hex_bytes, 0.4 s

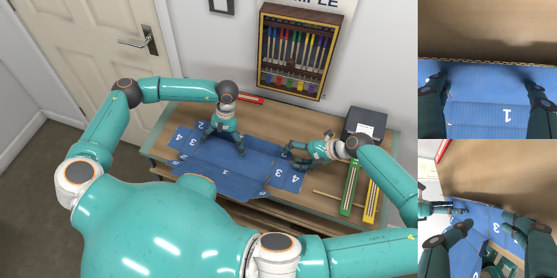R 182 940 538, -64 71 30, 64 71 -30, 48, tips 0 -33 145, 12 32 146, -12 32 147. L -43 979 617, -12 97 -21, 90 2 -43, 126, tips 0 76 145, 12 -76 146, -12 -74 147. Base. Camera 1855, -8 83 55, 100 9 0

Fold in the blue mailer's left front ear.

95B7138B88AB7FB80D9E18008008008008008008008008008008008008008008000ED8007F180A800816801800800800800800800
